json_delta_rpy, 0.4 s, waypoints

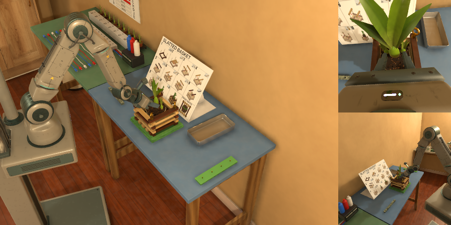R 574 71 145, 69 24 -68, 33 -94 0, 43. Base. Camera 245 -1259 1298, 22 71 -66, 95 -31 -2

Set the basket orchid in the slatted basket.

{"arm": {"position": {"x": -42.8, "y": -15.1, "z": 45.7}, "rotation": {"roll": 0.1, "pitch": -0.1, "yaw": 0.0}}}
